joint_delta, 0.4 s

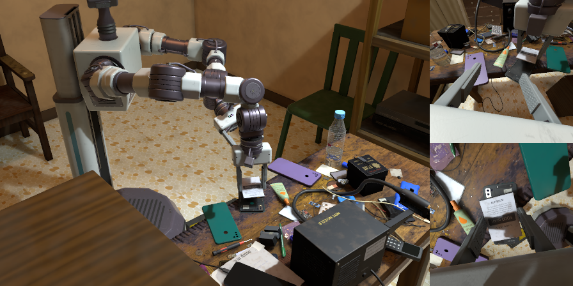R joints 114 41 -130 64 -77 19 10, 579 -459 47, 3 -13 -99, -98 -18 0, 62. L joints 85 -4 -94 89 -23 -40 -93, 572 -296 101, 58 -71 -40, -81 -52 -26, 80. Torso joints 537. Camera 564 -1512 874, -7 84 -53, 100 7 -3

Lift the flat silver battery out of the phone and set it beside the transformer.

R466521437350574524200491 L499500499500502500499500
